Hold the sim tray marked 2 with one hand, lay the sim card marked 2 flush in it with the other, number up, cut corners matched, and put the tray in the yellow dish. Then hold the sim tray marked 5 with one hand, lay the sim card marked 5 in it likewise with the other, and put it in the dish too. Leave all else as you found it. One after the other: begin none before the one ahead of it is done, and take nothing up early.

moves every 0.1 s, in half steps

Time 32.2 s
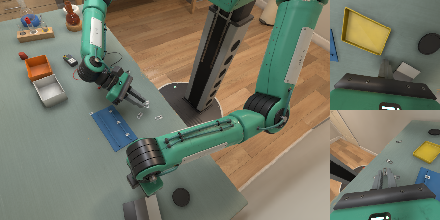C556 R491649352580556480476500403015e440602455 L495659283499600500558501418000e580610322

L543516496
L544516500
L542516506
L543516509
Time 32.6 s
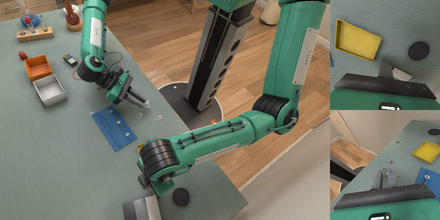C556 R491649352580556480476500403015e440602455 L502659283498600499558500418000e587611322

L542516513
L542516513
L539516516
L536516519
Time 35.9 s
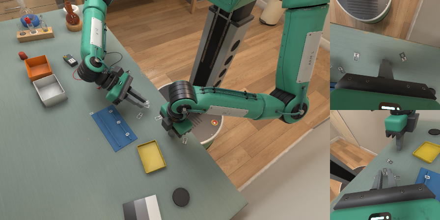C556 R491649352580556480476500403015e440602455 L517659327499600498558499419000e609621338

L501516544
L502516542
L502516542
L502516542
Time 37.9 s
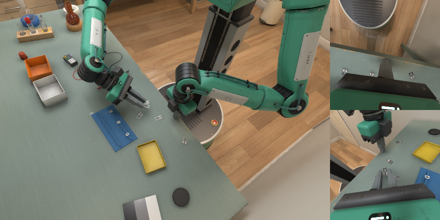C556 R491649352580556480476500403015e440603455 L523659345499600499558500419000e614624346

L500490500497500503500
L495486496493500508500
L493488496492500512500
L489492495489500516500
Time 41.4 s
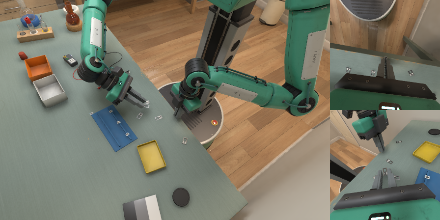C556 R491649352580556480476500403015e440602455 L523658345487599491556500417014e622622347

L514494510501500496500
L519498514503500497500
L521500515504500495500
L519502514
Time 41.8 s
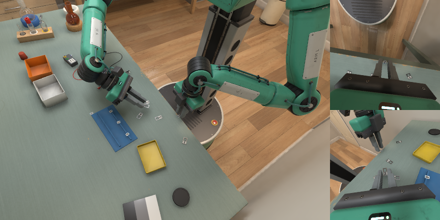C556 R491649352580556480476500403015e440602455 L527658348490599493556500417016e623622347

L515506513501500496500
L508508509
L503510503
L500510500
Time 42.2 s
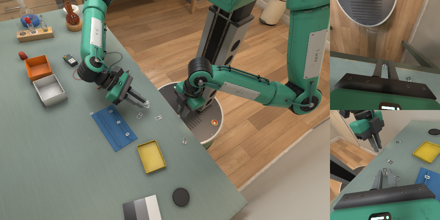C556 R491649352580556480476500403015e440602455 L528660349491599494556500417016e625622348

L500508500
hold
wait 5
L499498502
L498498499500500500497
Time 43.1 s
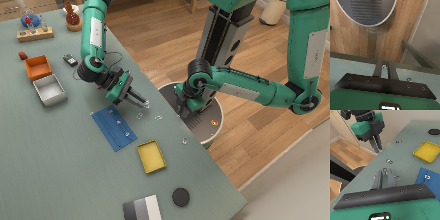C556 R491649352580556480476500403015e440602455 L528661349491599494556500417016e625622348

L498498499
L498498499
L498498499
L496500499
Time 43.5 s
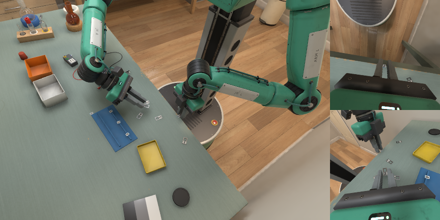C556 R491649352580556480476500403015e440602455 L528660348492599494556500417013e624622348

L501498502
hold
hold
hold
hold
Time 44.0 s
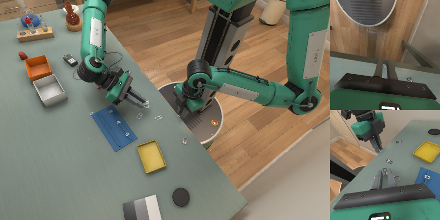C556 R491649352580556480476500403015e440602455 L528660348491599494556500417013e624622348

hold
L499500502500500500496
hold
hold
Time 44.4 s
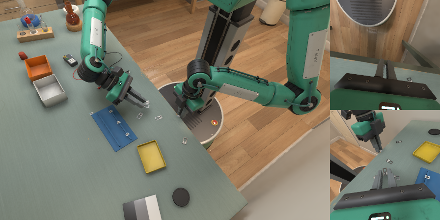C556 R491649352580556480476500403015e440602455 L528661348491599494556500417009e624622348

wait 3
R507498506 L499496502
R513498512500498500500 L499492502
R519498520500496500500 L498486499
R524498524500494500500 L495478496
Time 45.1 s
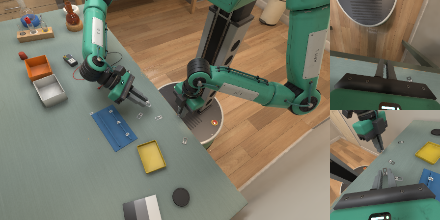C556 R493649354580556481477500403015e440603456 L528659348492599494556500417009e624622348

R521498521 L485472494500502500500
R518498516500496500500 L476466489500508500500
L467466490501524496500
L462468495504540493500
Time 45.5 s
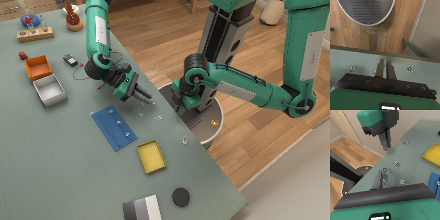C556 R497649357581556483480500402015e440603458 L523653346492600495549500413009e617622343

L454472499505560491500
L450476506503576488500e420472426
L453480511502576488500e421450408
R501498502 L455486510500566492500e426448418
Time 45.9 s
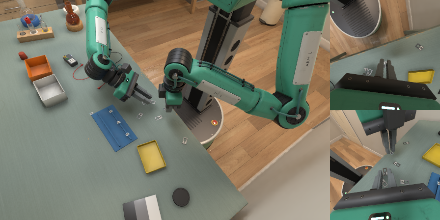C556 R497649357581556483480500402015e440603458 L513648347500600500501500400009e601616328

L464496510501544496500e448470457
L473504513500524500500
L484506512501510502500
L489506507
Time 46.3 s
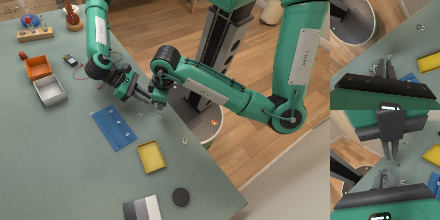C556 R497649357581556483480500402015e440603458 L506648348501600500478500402009e593612323

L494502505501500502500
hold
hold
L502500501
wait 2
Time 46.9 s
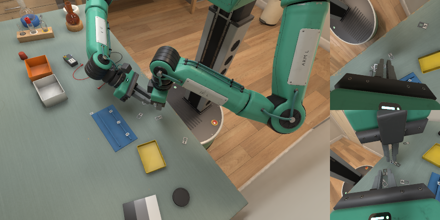C556 R497649357581556483480500402015e440603458 L505649349500600501478501402009e593613324

hold
L500498500
L498498499
L495498496
L493498494
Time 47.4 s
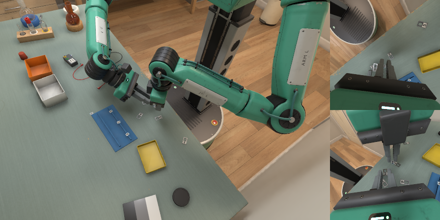C556 R497649357581556483480500402015e440603458 L505649348500600501478501402009e593613324

L493498494
hold
L498498499
hold
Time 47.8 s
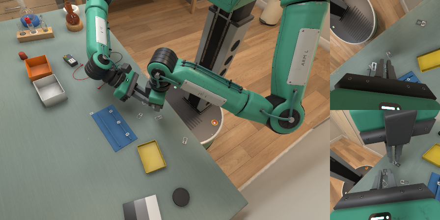C556 R497649357581556483480500402015e440603458 L504649347500600501478501402009e592612323

hold
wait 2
L499500510498500499500
L498502520499500498500
L497506530499502496500
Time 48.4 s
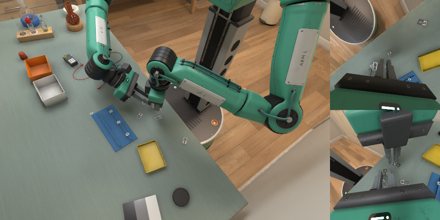C556 R497649357581556483480500402015e440603458 L504649349501600500479500402009e591613324

L495508536499504496500
L495508532499502498500
L498508522499500498500
L500506515
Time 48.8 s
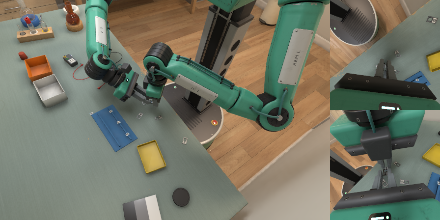C556 R497649357581556483480500402015e440603458 L502652355503600499477500403009e587615327

L500504508
hold
hold
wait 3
L502500501
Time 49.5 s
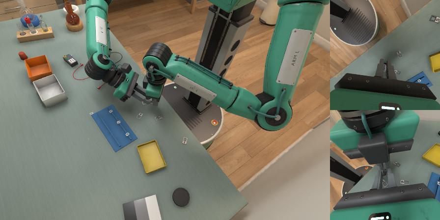C556 R497649357581556483480500402015e440603458 L502652356504600499477500403009e587616327

hold
L501500502
L501500502
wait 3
L502498501499502502503
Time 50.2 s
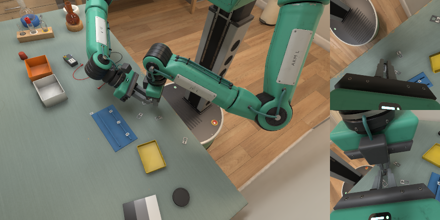C556 R497649357581556483480500402015e440603458 L502653356504600499477500403009e587616327

hold
hold
hold
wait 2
L501494502
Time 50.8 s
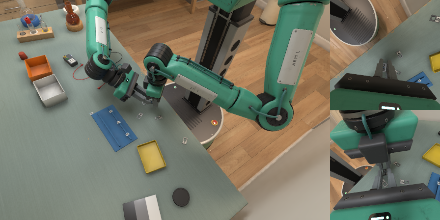C556 R497649357581556483480500402015e440603458 L503653356503600499476500403012e588615327

L501492502498498499514
L505492504e495496494
L509494505501496498500e499492489
L507496504e498492491
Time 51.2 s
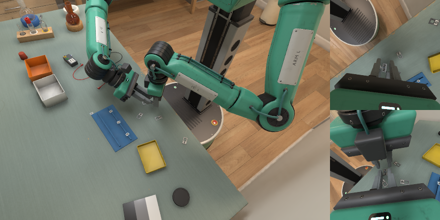C556 R497649357581556483480500402015e440603458 L504651356504600499479500402026e588615326

hold
hold
L501498502
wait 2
L501498502505500497486e496496493
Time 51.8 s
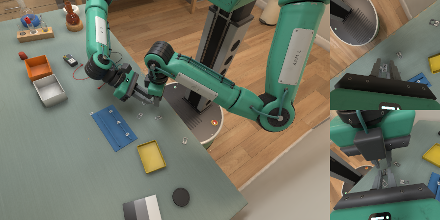C556 R497649357581556483480500402015e440603458 L504651356504600499478500402024e588614326

L500498500512498495500e494490486
L496502493514498494500e493486481
L493506488512498495500e492484483
L494506492
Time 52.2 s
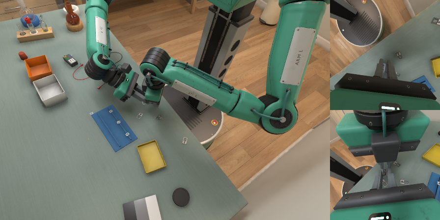C556 R497649357581556483480500402015e440603458 L503652354508599508480510402012e586612323

L496502499502500499500
L495500503
L495500503
L495500503
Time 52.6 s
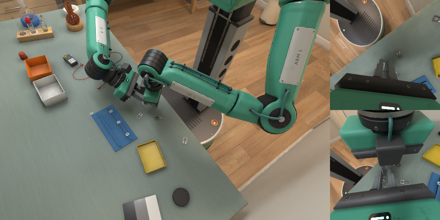C556 R497649357581556483480500402015e440603458 L502653355508599509480511403012e585611322

hold
L497498503
L497498503
hold
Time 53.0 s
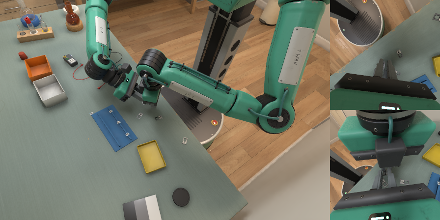C556 R497649357581556483480500402015e440603458 L501653355508599509480511403012e584612323

L499500502
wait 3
L502496501
L503492503498500501514
L512490508490500505500
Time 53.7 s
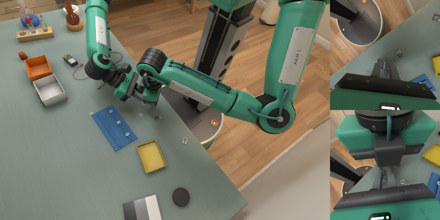C556 R497649357581556483480500402015e440603458 L501652355507599508480509402026e584612323

L523492513481500509500
L519494512485500508500
hold
hold
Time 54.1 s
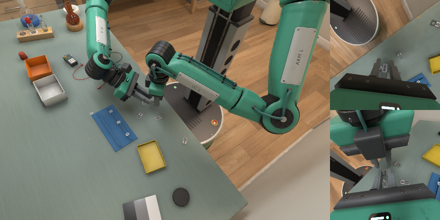C556 R497649357581556483480500402015e440603458 L504651357503600500480500402026e587612322

L500500500
hold
hold
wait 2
L506494500
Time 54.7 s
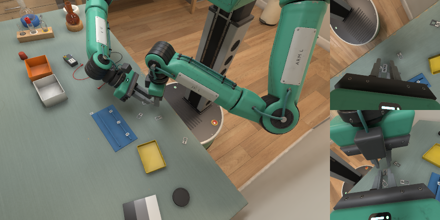C556 R497649357581556483480500402015e440603458 L504651356503600500480500402026e587612322

L515490498498498499504
R501498498500502500500 L529484492498490499500
R502498488500506500500 L541480483500476500500
R504498466500518500500 L548484466500452500500
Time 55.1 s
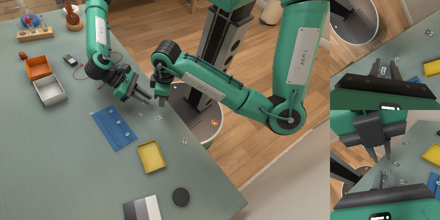C556 R496649356581556482478500403015e440603457 L509648354503600499488500401030e593611321

R506498439500532500500 L553490455500430500500
R507498414498546499500 L556496446499414502500
R507498400498552501500 L553498443499408502500
R505496391499558502500 L553498441498404501500
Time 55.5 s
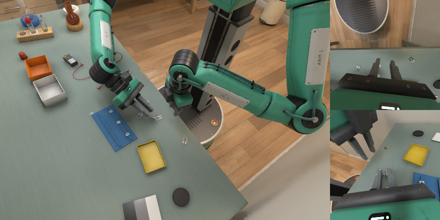C556 R498649339572556459450500413015e444606453 L521647343502600501546500411030e609611323

R503496392499558502500 L551498442498406499500
R503498399498552501500 L548500443498412499500
R503500411498544501500 L543500446498426499500
R504504430499530502500 L534502456498450499500
